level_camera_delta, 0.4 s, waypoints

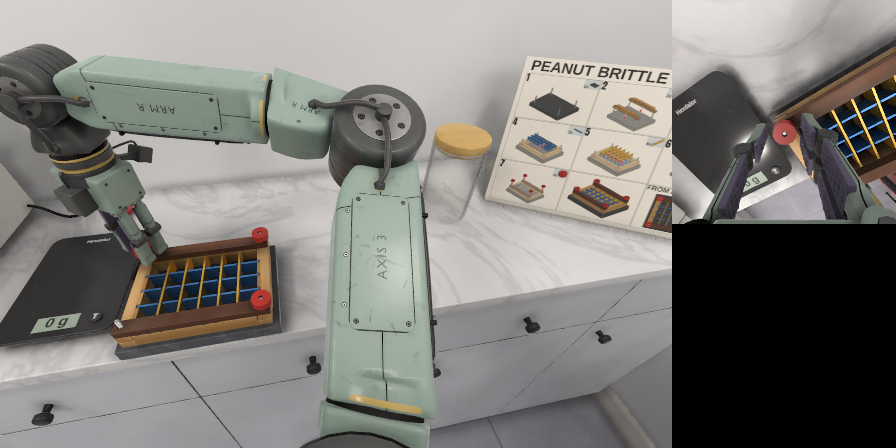R -315 365 347, 0 100 0, 93 0 -36, 40. Base. Head 9 43. Camera 449, 0 68 73, 100 0 0

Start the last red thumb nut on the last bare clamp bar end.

R486472517500488500500 B500500500
